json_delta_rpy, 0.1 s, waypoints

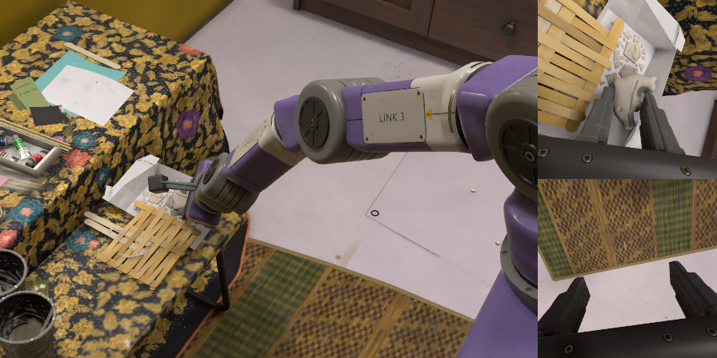R 426 52 41, 0 0 -100, 0 100 0, 94. L 263 721 36, 35 56 -75, 82 21 53, 33. Camera -596 128 1092, 64 33 -69, 50 -87 4

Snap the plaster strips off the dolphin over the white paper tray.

{"right": {"position": {"x": -0.3, "y": 0.0, "z": 0.8}}, "left": {"position": {"x": 0.0, "y": 0.0, "z": 2.0}, "rotation": {"roll": 0.0, "pitch": 0.1, "yaw": -0.2}, "grip": 0.25}}
